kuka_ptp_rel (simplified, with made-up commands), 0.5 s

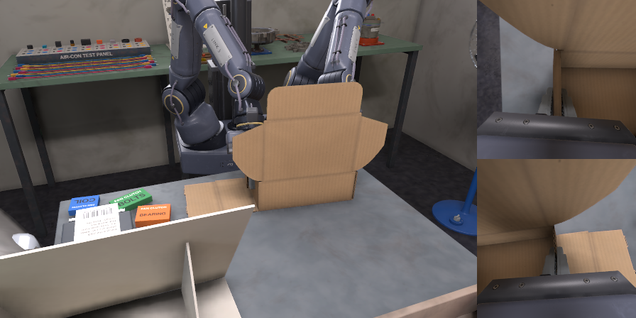R joints -49 32 -32 107 -34 26 51, 525 -91 44, 52 -4 -85, -8 -100 0, 2. L joints -15 25 1 111 -51 27 47, 517 126 25, 49 -7 -87, -11 -99 2, 14. Torso joints 380. Base. Camera 1225 -287 495, -86 19 -47, 22 97 -1

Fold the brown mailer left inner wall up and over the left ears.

R: PTP_REL {A1 0.02, A2 0.24, A3 -0.07, A4 0.08, A5 -0.04, A6 -0.29, A7 0.14}
R: GRIP(0.0)
L: PTP_REL {A1 -0.87, A2 0.22, A3 -1.05, A4 0.29, A5 -1.23, A6 -0.60, A7 1.27}
L: GRIP(21.2)
SET_torso({t1 1.6})
SET_base({forward 0.1, left 0.3, turn_left -0.05})
